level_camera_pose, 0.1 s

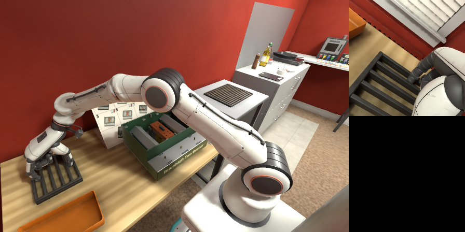R -464 593 413, -1 100 -1, -75 -1 -66, 59, tips 21 11 177, 21 122 178, 9 62 95, -14 58 86, -30 58 77. Base. Camera 1401, 4 57 82, 100 -7 0
R384648353499600499425499434059t500500500i500500500m500500500r500500500l500500500 B500500500

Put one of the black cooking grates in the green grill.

R384649353499600499425499434044t502537495i503464496m500500496r500501496l500501497
